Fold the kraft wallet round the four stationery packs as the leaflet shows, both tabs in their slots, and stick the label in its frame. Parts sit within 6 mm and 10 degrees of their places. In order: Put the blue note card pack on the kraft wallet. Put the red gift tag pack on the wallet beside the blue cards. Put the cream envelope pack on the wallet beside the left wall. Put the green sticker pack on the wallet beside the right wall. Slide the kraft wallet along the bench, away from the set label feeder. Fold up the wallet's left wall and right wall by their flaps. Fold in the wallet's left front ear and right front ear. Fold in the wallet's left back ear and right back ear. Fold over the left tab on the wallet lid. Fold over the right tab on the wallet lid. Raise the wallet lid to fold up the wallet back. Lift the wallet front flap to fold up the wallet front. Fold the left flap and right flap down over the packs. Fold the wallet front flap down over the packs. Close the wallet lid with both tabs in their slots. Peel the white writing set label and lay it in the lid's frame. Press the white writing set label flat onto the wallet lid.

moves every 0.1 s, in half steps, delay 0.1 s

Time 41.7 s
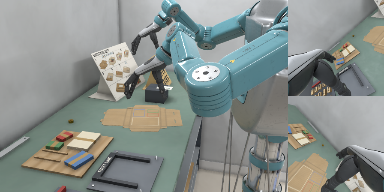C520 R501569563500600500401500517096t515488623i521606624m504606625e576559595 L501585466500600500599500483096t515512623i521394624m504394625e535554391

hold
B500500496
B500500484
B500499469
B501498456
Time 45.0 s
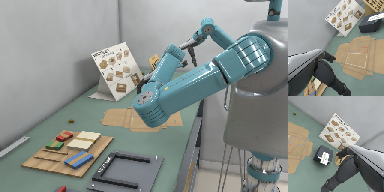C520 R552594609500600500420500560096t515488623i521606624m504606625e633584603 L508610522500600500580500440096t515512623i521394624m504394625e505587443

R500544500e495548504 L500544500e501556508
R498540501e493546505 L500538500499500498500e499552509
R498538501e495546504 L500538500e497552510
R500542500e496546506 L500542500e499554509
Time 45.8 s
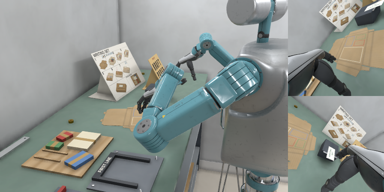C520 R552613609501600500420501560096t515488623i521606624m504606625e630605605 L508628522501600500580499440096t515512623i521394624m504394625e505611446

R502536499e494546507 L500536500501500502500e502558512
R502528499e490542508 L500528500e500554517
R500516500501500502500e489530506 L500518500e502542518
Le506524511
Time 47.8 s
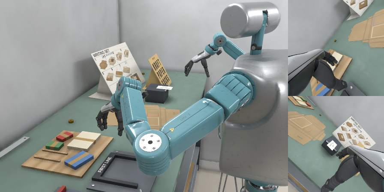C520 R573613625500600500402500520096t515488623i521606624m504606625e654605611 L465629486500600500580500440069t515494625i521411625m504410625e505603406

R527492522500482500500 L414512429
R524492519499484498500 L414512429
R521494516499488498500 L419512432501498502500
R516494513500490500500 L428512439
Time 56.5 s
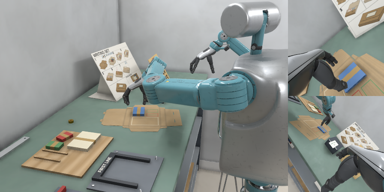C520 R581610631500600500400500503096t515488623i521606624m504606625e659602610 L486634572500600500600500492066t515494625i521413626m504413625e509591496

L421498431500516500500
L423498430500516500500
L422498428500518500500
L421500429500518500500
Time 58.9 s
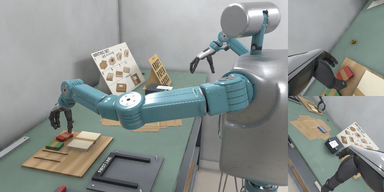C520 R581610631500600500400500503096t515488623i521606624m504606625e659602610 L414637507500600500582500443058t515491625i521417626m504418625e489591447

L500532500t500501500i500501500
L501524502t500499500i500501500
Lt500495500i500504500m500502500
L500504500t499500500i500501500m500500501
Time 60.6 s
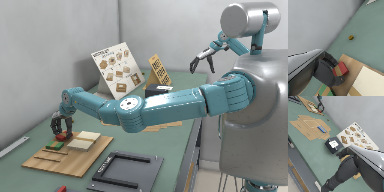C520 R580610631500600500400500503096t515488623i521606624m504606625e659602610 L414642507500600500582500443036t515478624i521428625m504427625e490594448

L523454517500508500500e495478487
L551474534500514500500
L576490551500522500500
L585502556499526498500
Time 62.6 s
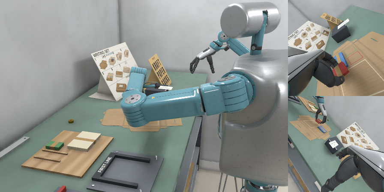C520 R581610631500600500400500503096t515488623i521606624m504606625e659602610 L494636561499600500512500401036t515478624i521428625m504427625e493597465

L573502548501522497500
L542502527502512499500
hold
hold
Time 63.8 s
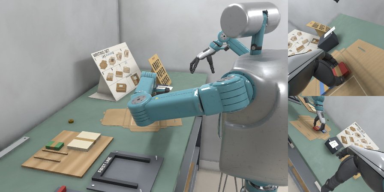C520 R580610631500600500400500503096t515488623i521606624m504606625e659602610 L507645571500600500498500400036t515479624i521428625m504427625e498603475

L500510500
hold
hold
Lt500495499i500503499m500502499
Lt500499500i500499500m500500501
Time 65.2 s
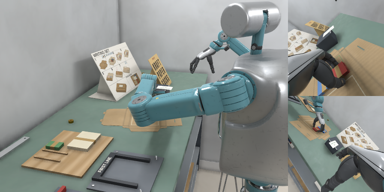C520 R581610631500600500400500503096t515488623i521606624m504606625e659602610 L508647571500600501498501400047t515485624i521422625m504422625e499603475

L499466498
L500458500t500499500m500501500
L500478500t500498500i500501500m500501500
hold
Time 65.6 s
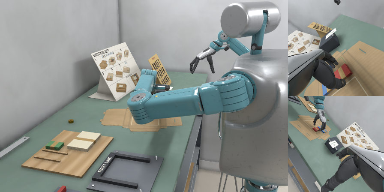C520 R581610631500600500400500503096t515488623i521606624m504606625e659602610 L508641570500600500498500400050t515486624i521421625m504422625e498600475

Lt500498500
hold
L499486498500498500500t500506500i500494500m500493500
L493462494500496500500t500512500i500488500m500488500
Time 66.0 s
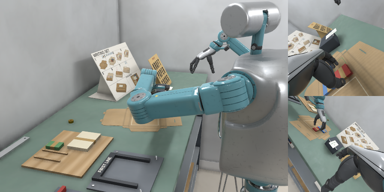C520 R581610631500600500400500503096t515488623i521606624m504606625e659602610 L507641570500600500498500400048t515485624i521422625m504422625e498600475

L474456476500488500500t500517500i500484500m500484500
L449472448500474500500t500518500i500483500m500483500
L431488429498464501500t500516499i500488500m500484500
L428496426500462500500i500492500e477494427
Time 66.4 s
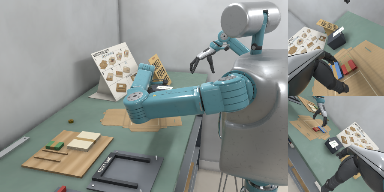C520 R581610631500600500400500503096t515488623i521606624m504606625e659602610 L500633563500600500512500401087t515504624i521402626m504403625e495597470

L428500426500462500500i500495499
L428500426498462501500
L428500426497462499500
L428500426499460498500
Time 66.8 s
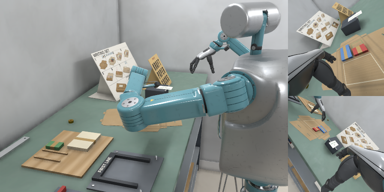C520 R580610631500600500400500503096t515488623i521606624m504606625e659602610 L484633547500600500540500408096t515511623i521395625m504395625e491596454

L426498427500460500500
L426498427500462500500e499488445
L428500426498462501500
L428500426498462501500
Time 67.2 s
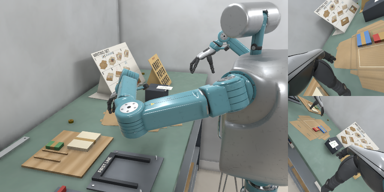C520 R581610631500600500400500503096t515488623i521606624m504606625e659602610 L468633531500600500565500424096t515511623i521395624m504395625e490595441

L429500428500462500500
L426498427500462500500
L428498426498462501500
L428500426498462501500
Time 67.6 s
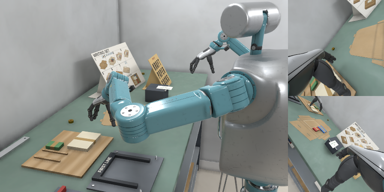C520 R581610631500600500400500503096t515488623i521606624m504606625e659602610 L453632514500600500584500446096t515511623i521395624m504395625e491594431

L431500429500462500500e504488475
L435498434500466500500e502488482
L452498452499476503500e501490487
L477500479499488503500e500498496
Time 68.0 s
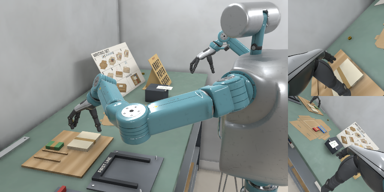C520 R580610631500600500400500503096t515488623i521606624m504606625e659602610 L439632500501600500595499469096t515511623i521395624m504395625e492592426

hold
L501500502500500500500
hold
L501518502
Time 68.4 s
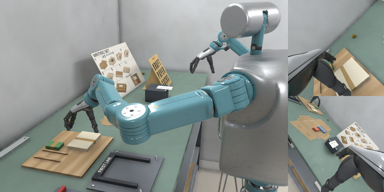C520 R581610631500600500400500503096t515488623i521606624m504606625e659602610 L437632498500600500596500473096t515511623i521395624m504395625e492592426

L500550500
L502564499
L500552500
L500532500
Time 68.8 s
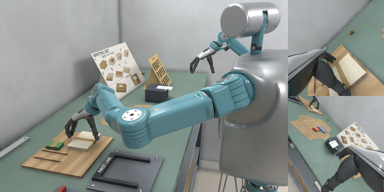C520 R580610631500600500400500503096t515488623i521606624m504606625e659602610 L437642498500600500596500472096t515511623i521395624m504395625e493595425

hold
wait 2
Lt500493501i500503501m500503500
Lt500488501i500508501m500508500
L500500500t500492501i500512501m500512500
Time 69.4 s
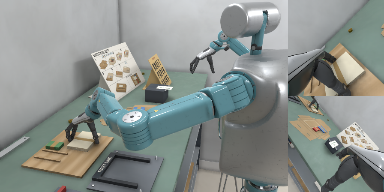C520 R581610631500600500400500503096t515488623i521606624m504606625e659602610 L437645498500600500596500472096t515510624i521395625m504396625e493596425

Lt500499500i500507500m500501500
Lt500495501i500500501m500498500
Lt500488502i500500501m500498500
Lt500486501i500503501m500502500
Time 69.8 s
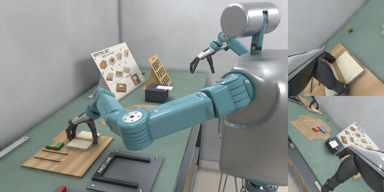C520 R581610631500600500400500503096t515488623i521606624m504606625e659602610 L437645498500600500596500472087t515504624i521403626m504401625e493596425

Lt500490501i500507501
Li500508501m500504500
hold
hold
L500474500t501491501
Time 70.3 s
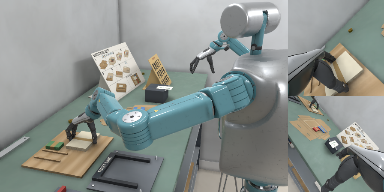C520 R580610631500600500400500503096t515488623i521606624m504606625e659602610 L437645498500600500596500472084t515501625i521402626m504401625e493596425

L501448502
L507442506500504500500
L517454513500510500500
L536472529500522500500
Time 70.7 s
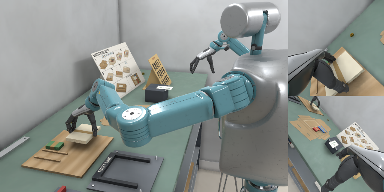C520 R581610631500600500400500503096t515488623i521606624m504606625e659602610 L438635499500600500595500470084t515501625i521402626m504402625e493594426

L552488543500532500500e498492501
L561500550500538500500
L562502552500538500500
L562504552499538498500
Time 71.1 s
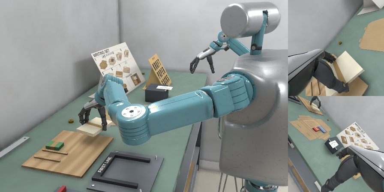C520 R581610631500600500400500503096t515488623i521606624m504606625e659602610 L449633508499600500586500448084t515501625i521402626m504402625e492592426

L562504552499538498500
L561504550500538500500
L561504550502538499500
L561504550502538499500
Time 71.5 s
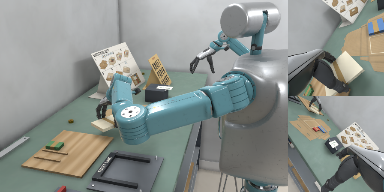C520 R580610631500600500400500503096t515488623i521606624m504606625e659602610 L463634520499600500567500426084t515501625i521402626m504402625e492594430

L561504550500536500500
L561504550500536500500e495502534
L564504551499538498500e495500534
L561504550502538499500
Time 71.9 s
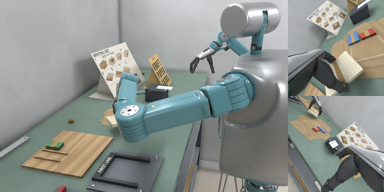C520 R580610631500600500400500503096t515488623i521606624m504606625e659602610 L476635531499600500544500410084t515501625i521402626m504402625e491596436

L561504550502538499500
L561504550500538500500
L561502550500538500500
L559502551500536500500
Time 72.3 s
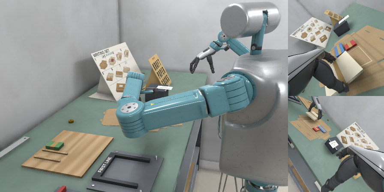C520 R580610631500600500400500503096t515488623i521606624m504606625e659602610 L489636542499600500517500401084t515501625i521402626m504402625e491597445

L555502546500534500500
L534502528500520500500
L512502508
hold
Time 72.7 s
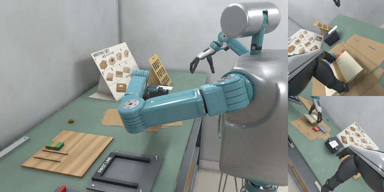C520 R581610631500600500400500503096t515488623i521606624m504606625e659602610 L499637550499600500498500400084t516501625i521402626m504402625e491598454

hold
L502522499
L502544499
L499542498
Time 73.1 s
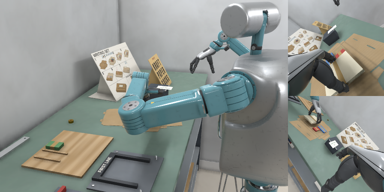C520 R581610631500600500400500503096t515488623i521606624m504606625e659602610 L499640549499600500498500400084t516501625i521402626m504402625e492599454

L500528500
L500520500
L502518499
L500510500e499498498
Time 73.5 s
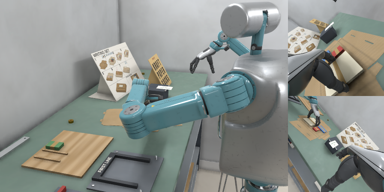C520 R581610631500600500400500503096t515488623i521606624m504606625e659602610 L499646549500600500498500400084t516501625i521402626m504402625e493603454

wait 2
Lt500493501i499504501m500502501
Lt500498500i500501500m500501500
Lt500501500i500499500m500499500
Lt500501500i500499500m500498500
Lt500501500i500498500m500497500
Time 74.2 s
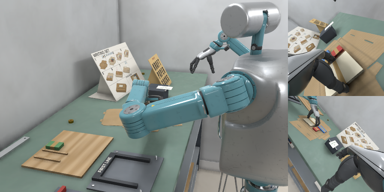C520 R581610631500600500400500503096t515488623i521606624m504606625e659602610 L499647549499600500498500400088t515503625i521400626m504401625e493603453

Lt500502500i500498500m500497500
Li500498500m500496500
Lm500496500
L500502500i500501500m500496500
Lm500497500
L500502500502500499500
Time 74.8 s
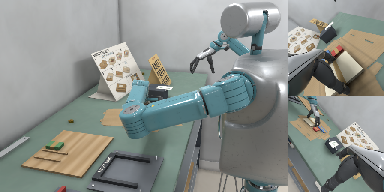C520 R581610631500600500400500503096t515488623i521606624m504606625e659602610 L499647549499600500498500400092t515505624i521399626m504398625e493603453

L499494496515500499500m500498500
L500486494525502499500
L500490500521502499500m500501500
L501496508508500499500t500501500m500502500
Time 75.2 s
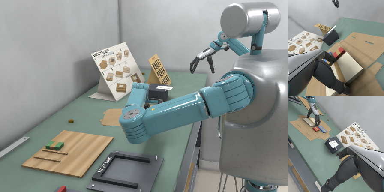C520 R580610631500600500400500503096t515488623i521606624m504606625e659602610 L499645549500599512497512401093t515505624i521399625m504396625e493604448

L500500513t500502500i500499500
L501500515t500502500
L500500513
L500498511
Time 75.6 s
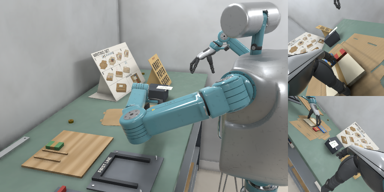C520 R581610631500600500400500503096t515488623i521606624m504606625e659602610 L499645552500599514497514401096t515509624i521398625m504397625e493605449

L499494503
L500486496
L499458492
L495434491500498500500
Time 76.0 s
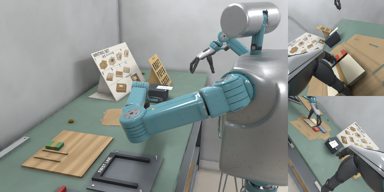C520 R580610631500600500400500503096t515488623i521606624m504606625e659602610 L499643552500599514497514401095t515508624i521398625m504398625e493604450

L479440484500490500500
L460462472497482499500
L437482457497472499500
L420494446496466500500
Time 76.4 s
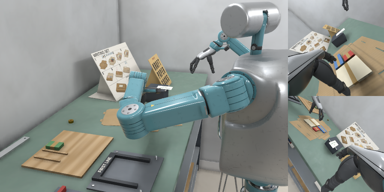C520 R581610631500600500400500503096t515488623i521606624m504606625e659602610 L493632547499599513507513401095t515508624i521398625m504398625e491599447

L415502442496464500500e499484451
L413502443496462500500e500484453
L412500441496462500500e502488459
L414500440496462500500e504490464
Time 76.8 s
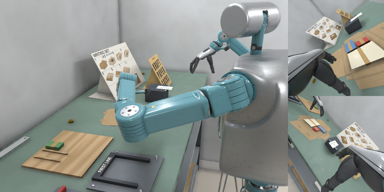C520 R581610631500600500400500503096t515488623i521606624m504606625e659602610 L474632534497600509534510407095t515508624i521398625m504398625e491596437

L415502442497462499500e503490469
L415502442497462499500
L413502443497464497500
L413500443495464498500
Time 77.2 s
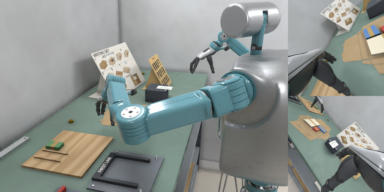C520 R580610631500600500400500503096t515488623i521606624m504606625e659602610 L455632521496600506559507420095t515508624i521398625m504398625e492594430

L414500440496462500500
L415500442497462499500
L413502443497462499500
L413502443497462499500
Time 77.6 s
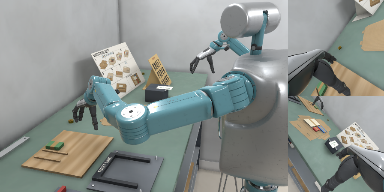C520 R581610631500600500400500503096t515488623i521606624m504606625e659602610 L437632508497600503579504439095t515508624i521398625m504398625e492593428

L415502442497462497500e495488517
L415500442497462497500e493486526
L413500443497464499500e493488532
L420502446499466498500
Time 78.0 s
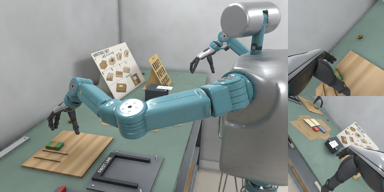C520 R581610631500600500400500503096t515488623i521606624m504606625e659602610 L418632495500600500593500464095t515508624i521398625m504398625e491591432

L451500467500478500500
L483500489
hold
hold
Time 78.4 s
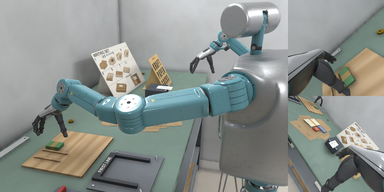C520 R581610631500600500400500503096t515488623i521606624m504606625e659602610 L409632489500600500597500477095t515508624i521398625m504398625e490590438

L501508502t500498500i500503500m500504500
L500516500t500492500i500508500m500509500
L500520500t500494501i500505501m500501501
L499520498t500495501m500502501
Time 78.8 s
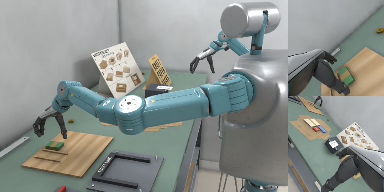C520 R581610631500600500400500503096t515488623i521606624m504606625e659602610 L409635489500600500597500476084t515503625i521404626m504403625e490590438

L500518500t500500499i500501500m500503500
L500518500t500499499i500501499m500504499
L500522500500498500500t500499499i500501499m500504500
L499528498t500496500i500502499m500504500
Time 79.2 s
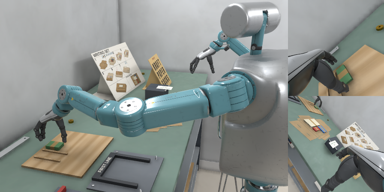C520 R581610631500600500400500503096t515488623i521606624m504606625e659602610 L409639489500600500597500477080t515501624i521406626m504406625e490592438

L499530498t500499500i500499500m500501500
L500528500t500495501i500503501m500502500
L501518502t500498500i500503500
Lt500497500i500503500
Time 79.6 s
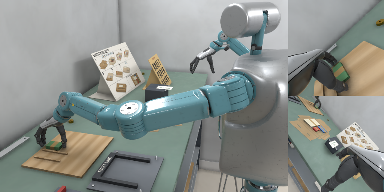C520 R580610631500600500400500503096t515488623i521606624m504606625e659602610 L409645489500600500597500477074t516497625i521407626m504408625e490595438

L500500500t500494500i500503500m500502500
Lt500493500i500503500m500503500
Lt500493500i500504500
Lt500494500i500503500
hold
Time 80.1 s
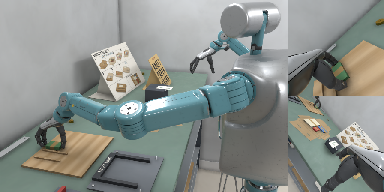C520 R581610631500600500400500503096t515488623i521606624m504606625e659602610 L409645489500600500597500477066t515492625i521412626m504408625e490595439

hold
Lt500502500i500498500m500502500
hold
hold
L500482500t500502500
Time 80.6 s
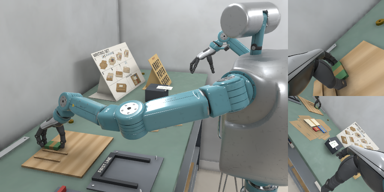C520 R581610631500600500400500503096t515488623i521606624m504606625e659602610 L409645489500600500597500477064t515490625i521412626m504409625e491595438

L500462500t500503500
L498450501t500504500i500499500
L497454503t500505500i500498500m500499500
L497472503500502500500t500504500
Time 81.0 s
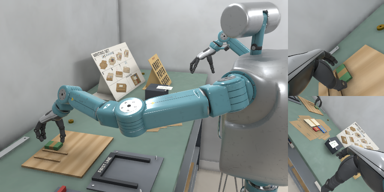C520 R581610631500600500400500503096t515488623i521606624m504606625e659602610 L409637489500600500597500477067t515493625i521411626m504410625e490592438

hold
hold
L498504501
L498526501
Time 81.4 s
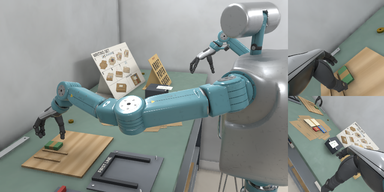C520 R580610631500600500400500503096t515488623i521606624m504606625e659602610 L409635489500600500597500477071t515496625i521410626m504410625e490591438

L496550501
L498550501
L500536500
L501518502
